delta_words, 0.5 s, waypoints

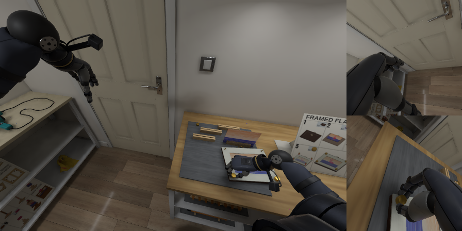R 296 638 279, 0 100 0, -91 0 41, 14, tips 14 32 124, 23 61 125, 7 61 125, -10 43 56, -22 42 51. L -295 245 412, 0 100 0, 29 0 -96, 96, tips 15 12 123, 21 -106 124, 4 -106 125, -13 -107 122, -28 -104 102. Base. Camera 686, 0 66 75, 100 0 0

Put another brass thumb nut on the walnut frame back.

R right 1 cw 58 close 14t503514496i498492497m499494498r500499500l501499501 L right 0 B500500500
